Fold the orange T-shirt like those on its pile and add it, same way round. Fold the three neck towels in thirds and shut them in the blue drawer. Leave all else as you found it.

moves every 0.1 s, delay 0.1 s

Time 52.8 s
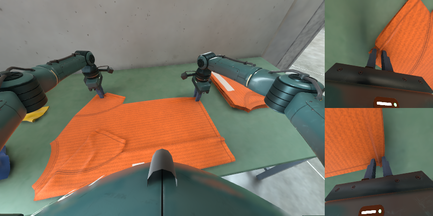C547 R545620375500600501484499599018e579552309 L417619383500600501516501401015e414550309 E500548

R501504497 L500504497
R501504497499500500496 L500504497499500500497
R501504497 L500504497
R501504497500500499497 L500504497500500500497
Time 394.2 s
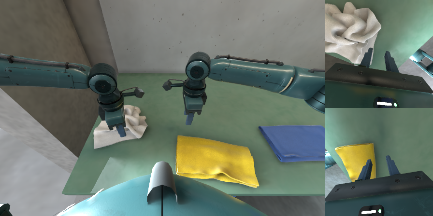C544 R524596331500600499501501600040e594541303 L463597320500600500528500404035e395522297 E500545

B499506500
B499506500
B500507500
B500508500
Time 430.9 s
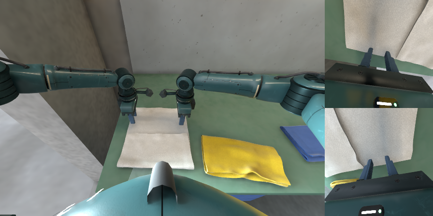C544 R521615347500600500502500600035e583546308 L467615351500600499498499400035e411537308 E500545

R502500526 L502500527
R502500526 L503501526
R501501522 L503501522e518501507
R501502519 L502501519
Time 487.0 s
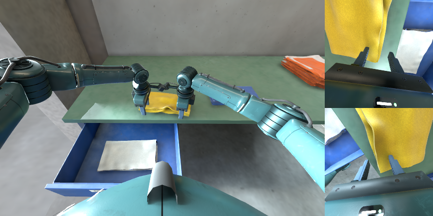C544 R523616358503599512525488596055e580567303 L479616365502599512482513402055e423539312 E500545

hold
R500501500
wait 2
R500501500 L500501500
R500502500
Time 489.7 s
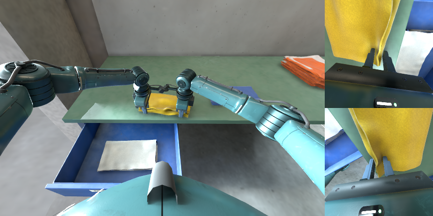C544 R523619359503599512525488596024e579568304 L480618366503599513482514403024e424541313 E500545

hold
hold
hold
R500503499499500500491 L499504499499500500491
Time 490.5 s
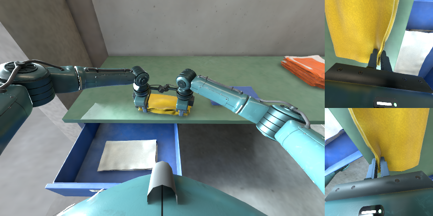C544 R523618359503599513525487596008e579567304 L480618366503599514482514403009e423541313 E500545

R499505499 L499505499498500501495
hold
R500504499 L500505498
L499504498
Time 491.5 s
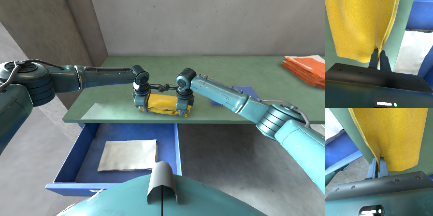C544 R523617359503599512524488596007e579567304 L480617367503599513483513402007e423540313 E500545

R501489505501498500500 L499491505500500500500
R501483506501497500500 L499486505501499500500
R501479506501496500500 L499480505
R501475506502495500500 L499475504502499500500
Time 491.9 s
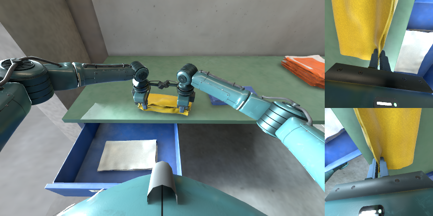C544 R524613360503599513521487597007e579565304 L479613368502599513483513402007e423539312 E500545

R500473505501495500500 L498473503502498500500
R499471503501496500500 L497472501501498500500e496482498
R498471502501497500500 L495471499500498500500
R497472502500497500500 L494472498500498500500
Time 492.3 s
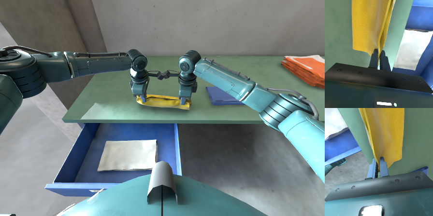C544 R524601362502599515514485598007e579560306 L479601369502599515485515402007e422533312 E500545

R496473502 L493473498500497500500
R496473502500497500500 L492473497500497500500
R495474500500496500500 L490474495500497500500
R491476498499496500500 L487476493499496500500
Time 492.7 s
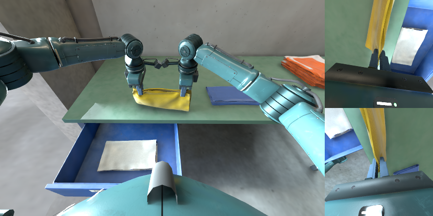C544 R522588363501599515510485598007e577552309 L475588368502599515489515402007e417526310 E500545

R488478496499497500500e489485506 L484479490499496501500
R486483494499497500500e493484504 L483484488498496501500
R487489493499497499500e494485503 L484489488498496501500
R487493493499497499500e492490503 L485493489
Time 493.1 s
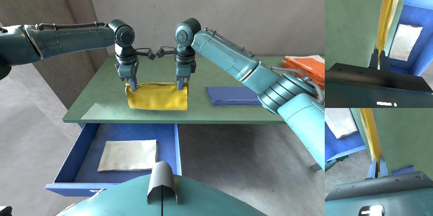C544 R516580361500599513505487599007e573546311 L469580363501599513494513401007e411522306 E500545

R489496494499498500500e494494502 L487496491499498500500
R492498495499499500500e497494501 L490498493499498500500
R495499496499499500500e498494501 L493500494
R498500498
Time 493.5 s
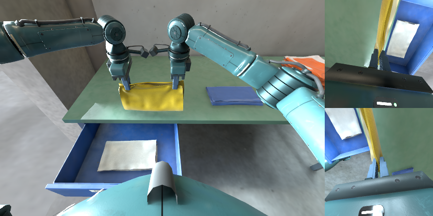C544 R512578359500599512502488599007e571544311 L464578360501599512497512401007e406521304 E500545

hold
hold
hold
hold
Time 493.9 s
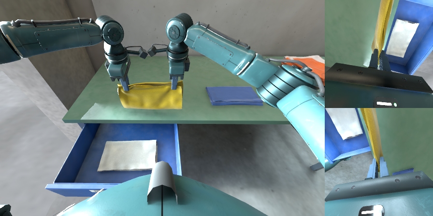C544 R511578358499599511502489599007e571544311 L464578359501599512497512401007e406521304 E500545

hold
hold
hold
hold
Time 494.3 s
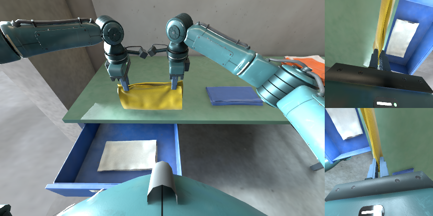C544 R511578358499599511502489599007e571544311 L464578359501599512497512401007e406521304 E500545

hold
hold
hold
hold
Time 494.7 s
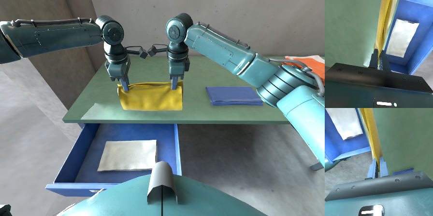C544 R511578358499599511502489599007e571544311 L464578359501599512497512401007e406521304 E500545

hold
hold
R500484500e500483501 L499484500
R500466500e499470501 L499466501e504483497
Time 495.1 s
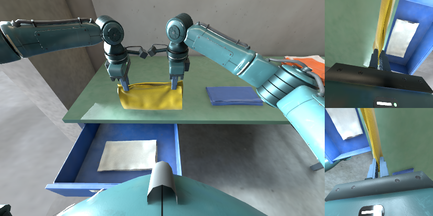C544 R511577358500599511502489599007e571541311 L464577359501599512497512401007e406520303 E500545

R501456500e498463499 L499456500e506479497
R501466500e499465498 L500467500e505486498
R501522501e507496498 L499523501e498509502
R501568501e512527500 L499568500e495527506
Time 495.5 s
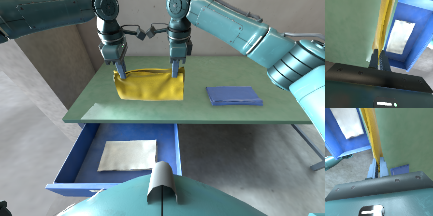C544 R511563359500599512502488599007e572530311 L464563359501599513497513401007e407516303 E500545

R501518501e504507500 L499518501e498507501
R501449500e494474499 L500450500500499500500e505479496
R501484497e500493500 L500484497e502493499
R501560499e508530500 L499559499e496525505
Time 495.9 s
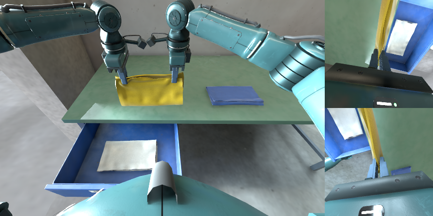C545 R511566359500599511502489599007e572529310 L464566359501599512497512401007e407515302 E500545

R501557504 L499556503
R501506501 L500506500
R501483497 L500484497
L499494499
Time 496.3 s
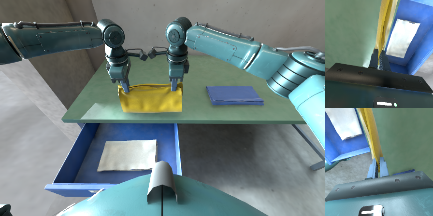C545 R511579358500599511502489599007e573535310 L464579359501599512498512401007e406521303 E500545

hold
hold
hold
hold
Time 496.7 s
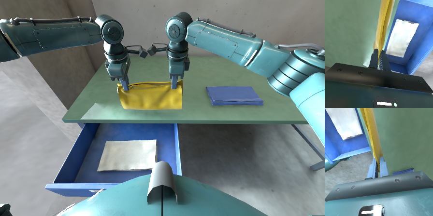C544 R511577358500599511502489599007e573535311 L464578359501599512497512401007e406520304 E500545

hold
hold
hold
hold
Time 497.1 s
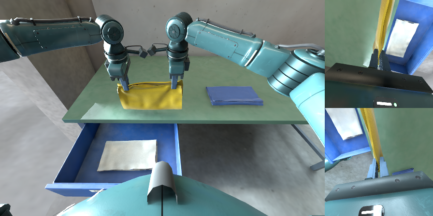C544 R511577358500599511502489599007e573535311 L464578359501599512497512401007e406520304 E500545

hold
hold
hold
R499501498 L497501498
R496501495 L494501496
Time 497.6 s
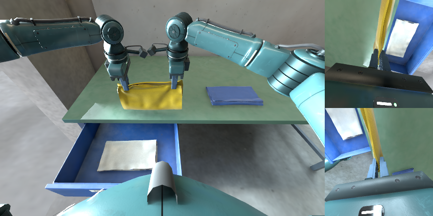C544 R511577358500599511502489599007e573535311 L464578359501599512497512401007e406520303 E500545

R492501493 L491501494
R490502491 L489501492
R488503489 L486502490
R484503487501500499500 L483503487
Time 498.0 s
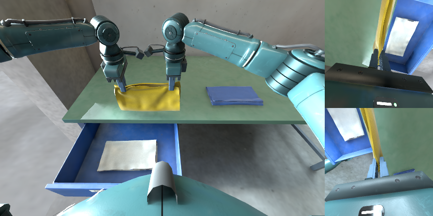C544 R508578356500599511502489599007e572535311 L461578356501599512498512401007e403520302 E500545

R480505485 L479505485
R478507484 L477507485
R477509486 L476508486e480502484
R477511487 L476510487500499501500e481502484
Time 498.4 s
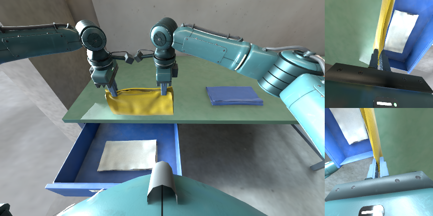C544 R500579350500599512502488599007e567536312 L452580351501599512498512401007e394522296 E500545

R477514488 L476513488
R478517490 L477516490
R480520492 L479519491
R482522492 L481522492
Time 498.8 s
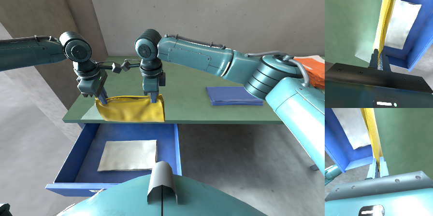C544 R489586344500599512502488599007e558540313 L441586345500599513498513401007e384526288 E500545

R485524493 L484523494
R488526496501500500500 L488525495
R493529497 L492528497
R496530498501500500500 L494529498e498508499
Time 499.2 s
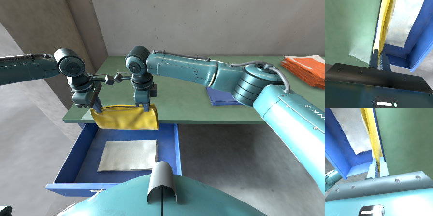C544 R483595342500599512502488599007e555544313 L435595343500599512498512401007e381529285 E500545

R498530499 L496529499501500500500e500508501
R499530499501500499500 L497528499e500508501
R500525500e497508499 L498524499
R500520500 L499518500
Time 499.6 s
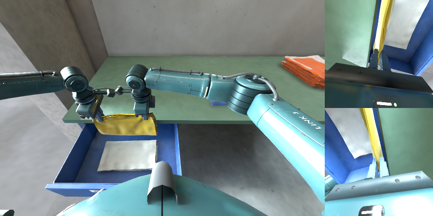C544 R481609341501599514502486599007e553551312 L434609342500599513498513401007e381534285 E500545

R501517500501500500500 L500516501501499500500
R501519499 L500519500502499500500
R501520500502500500500 L500519500
R501521499 L500519499501500501500
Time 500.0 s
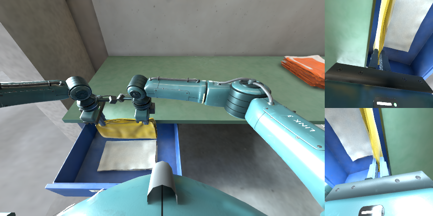C544 R481615341500599514502486599007e552553311 L434615342500599514498514401007e381536286 E500545

R501520498502499500500 L500519498502500501500
R501519495503499500500 L500518496503500500500
R500518492503500499500 L499516492
R500517490503500499500 L499515489503499500500
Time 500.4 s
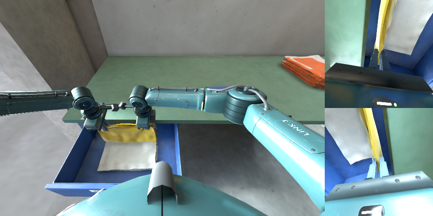C544 R481623340500598517502483598007e553557310 L434623341500599517498517401007e382539286 E500545

R501516488503500500500 L500515488503500500500
R501515487 L500515488502500500500
R501515487502500500500 L500514487502500500500
R501515487 L500514487
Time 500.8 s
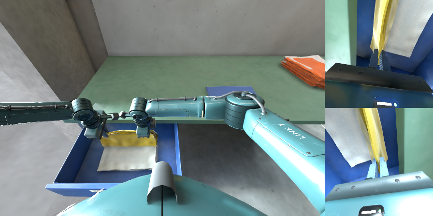C544 R481630336500598521502479598007e553561309 L433630336500598520498520402007e380542284 E500545

R501514486502500499500 L500513486502499500500
R501514485 L499513486
R500513485502500500500 L500512486502500500500e498502497
R500513486 L500512486e498502497
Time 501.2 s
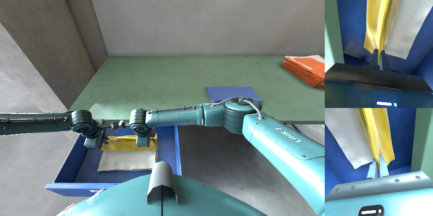C544 R481636329501597523502477597007e553565308 L433635330500597522498522403007e378545282 E500545

R501513485 L500512485
R500512485e499504498 L499513484
R501512485 L499512485
R501512485501500499500 L500512485
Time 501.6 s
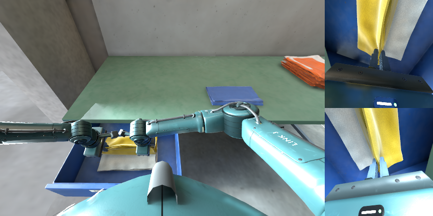C544 R481642322500597524502476597007e553568307 L433642323500597523498523403007e377547280 E500545

R501513485 L500512484
R500512485 L499511485
R500510485499500500500 L499510486
R500509487 L499509487499500500500
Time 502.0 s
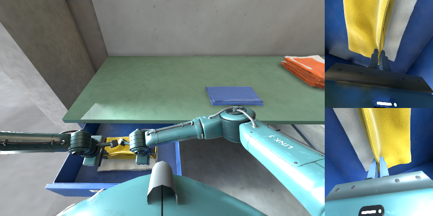C544 R480647316501597524502476597007e552572305 L433646317500597524498524403007e377550278 E500545

R500508489499500500500 L500508489498500500500
R500506491498499500500 L500506491
R501504493 L499504493499499501500
R501503495499500500500 L499503495
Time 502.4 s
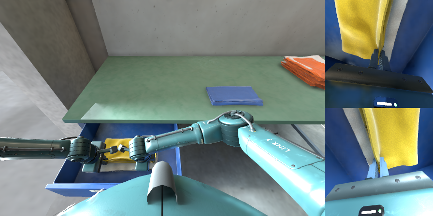C544 R480650312500598522502478598007e552574304 L433649312500598522498522402007e376551277 E500545

L500502497499500500500
hold
hold
R500500499498500499513 L499500500498500500513
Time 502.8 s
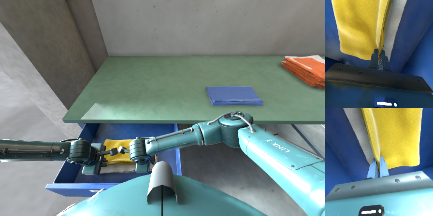C544 R480650310500598521502479598007e552574304 L433650311500598521498521402007e376552277 E500545

R500500497495500499500 L500499499496500500500
R500499495493500500500 L500499497493500500500
R499499494491500500506 L501499495491500500506
R499499493490501500500 L501500494491500500500
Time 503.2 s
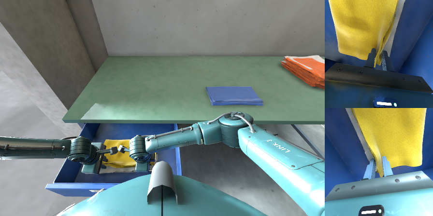C544 R481650309501599513502487599025e552575304 L433650310500599513498513401024e377551279 E500545

R499499493490501500500 L500500494490500500500
R500500493490500500500 L500499493490500500500
R500499493490500501500 L500499493490500500500
R500499493490500501500 L500499494490500500500
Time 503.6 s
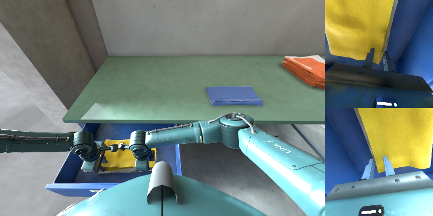C544 R480650306501600498502502600026e553576303 L433650307500600498498498400026e379550281 E500545

R500499493490500500500 L500499494490500500500
R500499491490500500500 L500499492490500501500
R499498490490500500500 L500498490490500500500
R500496493493500500500 L500495493493500500500
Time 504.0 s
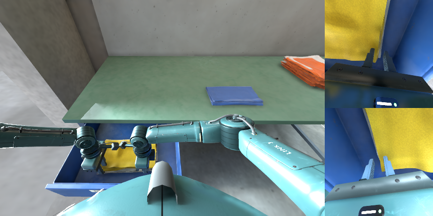C544 R480649302500599483502517599026e553577302 L433649304499599483498483401026e381550284 E500545

R500493496495500500500e500496502 L500493495495500500500
R500489498e501493504 L500490497498500500500
R500487500501500500500 L500488500501500500500e497491498
R500486500 L500486500
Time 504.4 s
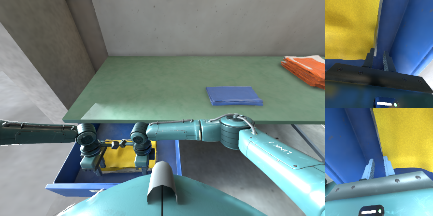C544 R480647301500597477502523597026e553576303 L433646302500597477498477403026e380549284 E500545

R500486501501500500500 L500485500501500500500
R500485501502500500500 L500485502502500500500
R500482503503500500500 L500483504503500500500
R501476506504500500500 L501477506504500500500
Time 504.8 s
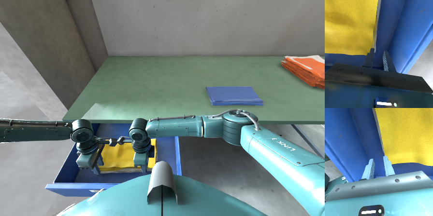C544 R480639301500598480502520598026e554572305 L433639302500598481498481402026e378544281 E500545

R503470509505500500506 L503471508505500500507
R505468511506500500500 L505468511506500500500
R507469512506500500500 L506468513506500500500
R510470514506500499500 L508470515506500500500
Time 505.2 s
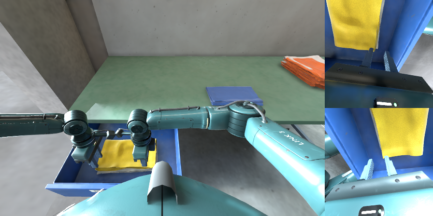C544 R482627305500599489502511599032e558564308 L434626306500599489498489401033e375539278 E500545

R513472515506500499508 L511473515506500500507e504487505
R517475516506500500500 L517476515506500500500
R522479515505500500500 L522479515505500500500
R526482515505500500500 L526483515505500500500
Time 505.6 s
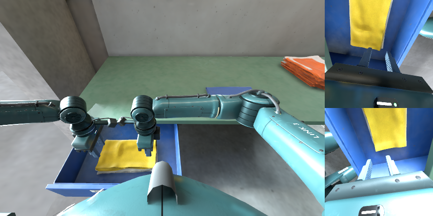C544 R489616312500600498503502600040e565558310 L440615313500600498498498400040e378535282 E500545

R527484515504500500507 L527485516505500500507
R528486515504500500500 L528486516504500500500
R528488516504500500500e526487497 L528488516504500500500
R528491517504500499500 L528491518504500500500e523493522
